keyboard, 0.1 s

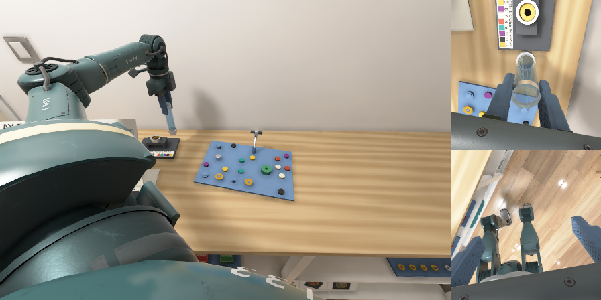R 377 159 19, 0 100 0, 69 0 -72, 110. L -219 352 627, 0 100 0, 21 0 98, 29. Base. Head 46 42. Camera 555, 0 67 74, 100 0 0

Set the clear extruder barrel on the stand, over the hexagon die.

L> a13 r2 w1 q11 x29
